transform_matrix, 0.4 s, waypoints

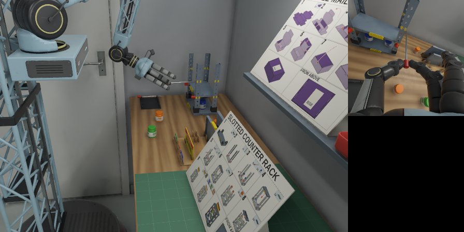R 532 298 1000, 84 -19 -50, 0 -93 36, 9, tips 0 -17 175, 30 97 176, 0 16 177, -30 95 176. Base. Camera 349 -1068 1509, 15 88 -45, 99 -15 3
matrix: 0.540 0.002 0.842 0.532 0.304 -0.933 -0.192 0.298 0.785 0.359 -0.504 1.000; gripper: 0.009; thumb: 0.000 -0.017 0.175; index: 0.030 0.097 0.176; middle: 0.000 0.016 0.177; ring: -0.030 0.095 0.176
base: 0.000 0.000 0.000

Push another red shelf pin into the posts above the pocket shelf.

matrix: 0.534 -0.005 0.846 0.542 0.301 -0.933 -0.196 0.313 0.790 0.359 -0.497 1.000; gripper: 0.000; thumb: 0.000 0.004 0.165; index: 0.030 0.096 0.176; middle: 0.000 -0.017 0.160; ring: -0.030 0.096 0.176
base: 0.000 0.000 0.001
